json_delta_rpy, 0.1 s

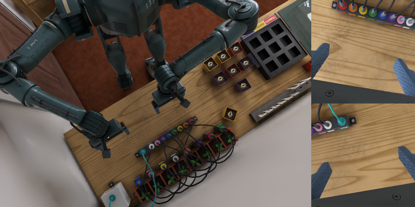R 533 -236 218, 30 5 -95, 20 -98 1, 109. L 472 22 222, 29 4 -96, 20 -98 2, 105. Base. Camera 563 -93 1040, -13 7 -99, 34 94 2

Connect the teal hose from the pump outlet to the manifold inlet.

{"right": {"position": {"x": -0.4, "y": 0.5, "z": 0.2}, "grip": 1.00}, "left": {"position": {"x": -1.2, "y": 1.0, "z": 0.1}, "grip": 1.00}}
